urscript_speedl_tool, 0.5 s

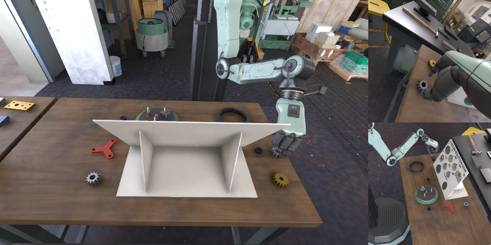R 360 460 395, 0 100 0, -23 0 -97, 28, tips 19 24 149, 19 89 150, 8 52 89, -14 49 80. Base. Camera 511, 2 68 74, 100 -4 0

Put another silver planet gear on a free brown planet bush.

speedl(in_tool([0.000, -0.001, 0.049, 0.00, 0.00, 0.02]), a=5)
rq_move(193)
set_thumb([0.000, 0.000, 0.000])
set_index([0.000, 0.000, 0.000])
set_middle([0.000, 0.000, 0.000])
set_ring([0.000, 0.000, 0.000])
set_base([0.000, 0.000, 0.000])
